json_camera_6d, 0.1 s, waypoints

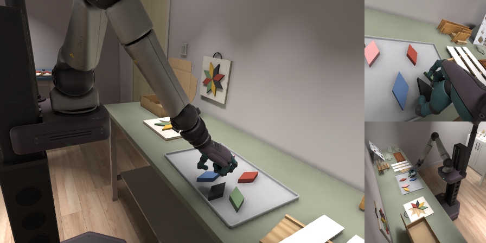R 109 164 720, -4 84 54, 99 11 -9, 32, tips 16 14 108, 16 79 109, 6 43 74, -10 40 66, -21 39 60. Base. Camera 465, 8 -93 -35
{"arm": {"position": [0.109, 0.164, 0.720], "rotation": [0.134, -0.534, 0.835, 0.990, 0.110, -0.089], "gripper": 0.032, "thumb": [0.016, 0.014, 0.108], "index": [0.016, 0.079, 0.109], "middle": [0.006, 0.043, 0.074], "ring": [-0.010, 0.040, 0.066], "little": [-0.021, 0.039, 0.060]}, "base": [0.000, 0.000, 0.000]}

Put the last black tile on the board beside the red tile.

{"arm": {"position": [0.117, 0.189, 0.703], "rotation": [0.235, -0.560, 0.794, 0.972, 0.142, -0.188], "gripper": 0.032, "thumb": [0.015, 0.014, 0.108], "index": [0.016, 0.079, 0.109], "middle": [0.006, 0.044, 0.073], "ring": [-0.010, 0.040, 0.066], "little": [-0.021, 0.039, 0.059]}, "base": [0.000, 0.000, 0.000]}
